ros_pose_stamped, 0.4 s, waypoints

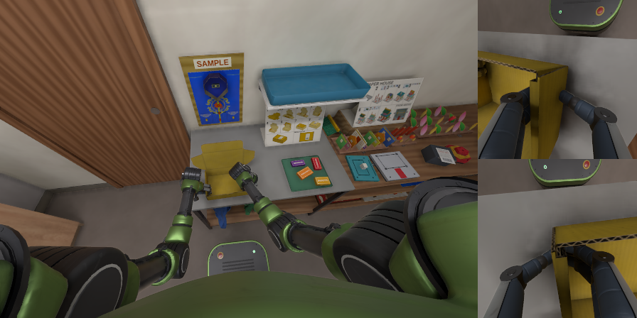R 477 -102 798, 0 5 -100, -3 100 5, 3, tips 0 -8 142, 12 12 145, -12 13 145. L 466 149 814, 2 -42 -91, -5 91 -42, 4, tips 0 10 142, 12 -11 145, -12 -11 145. Base. Head -6 57. Camera 102 -6 1725, 54 -5 -84, -10 -99 0
right_pose: {position: {x: 0.4770, y: -0.1016, z: 0.7977}, orientation: {x: 0.015, y: -1.000, z: -0.023, w: 0.001}}
right_gripper: {position: 0.0030}
right_thumb: {thumb_x: 0.0000, thumb_y: -0.0076, thumb_z: 0.1416}
right_index: {index_x: 0.0115, index_y: 0.0123, index_z: 0.1453}
right_middle: {middle_x: -0.0115, middle_y: 0.0128, middle_z: 0.1452}
left_pose: {position: {x: 0.4658, y: 0.1487, z: 0.8139}, orientation: {x: -0.027, y: 0.977, z: -0.213, w: 0.005}}
left_gripper: {position: 0.0037}
left_thumb: {thumb_x: 0.0000, thumb_y: 0.0098, thumb_z: 0.1415}
left_index: {index_x: 0.0115, index_y: -0.0112, index_z: 0.1446}
left_middle: {middle_x: -0.0115, middle_y: -0.0108, middle_z: 0.1454}
base: {forward: 0.0000, left: 0.0000, turn_left: 0.000}
head: {pan: -0.100, tilt: 1.000}

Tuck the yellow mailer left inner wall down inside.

right_pose: {position: {x: 0.4767, y: -0.1023, z: 0.7962}, orientation: {x: 0.014, y: -1.000, z: -0.018, w: 0.001}}
right_gripper: {position: 0.0084}
right_thumb: {thumb_x: 0.0000, thumb_y: -0.0094, thumb_z: 0.1418}
right_index: {index_x: 0.0115, index_y: 0.0154, index_z: 0.1454}
right_middle: {middle_x: -0.0115, middle_y: 0.0160, middle_z: 0.1454}
left_pose: {position: {x: 0.4662, y: 0.1478, z: 0.8104}, orientation: {x: -0.027, y: 0.992, z: -0.120, w: 0.004}}
left_gripper: {position: 0.0005}
left_thumb: {thumb_x: 0.0000, thumb_y: -0.0105, thumb_z: 0.1306}
left_index: {index_x: 0.0115, index_y: 0.0079, index_z: 0.1345}
left_middle: {middle_x: -0.0115, middle_y: 0.0102, middle_z: 0.1350}
head: {pan: -0.098, tilt: 1.000}
